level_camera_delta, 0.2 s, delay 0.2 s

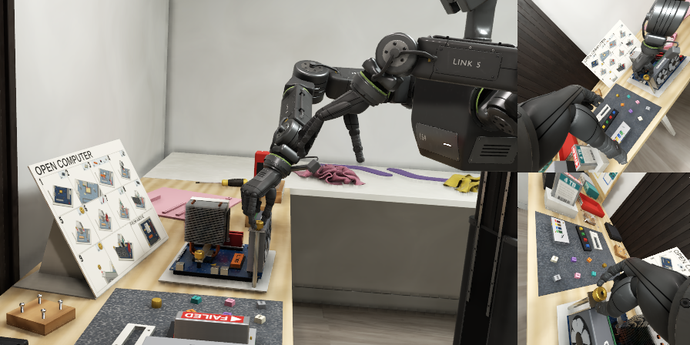R 23 355 1200, 0 100 0, -78 0 -62, 13, tips 5 22 104, 20 57 106, 6 38 58, -8 34 53, -18 34 47. L 139 162 998, 0 100 0, 95 0 -30, 81, tips 13 10 103, 18 -89 104, 3 -90 105, -11 -90 102, -24 -88 86. Base. Camera 513, 1 20 98, 100 -6 0

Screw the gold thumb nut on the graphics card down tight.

R500500500500500500487t505520497i498480495r500500499l500500500 L500500500500500500500 B500500500
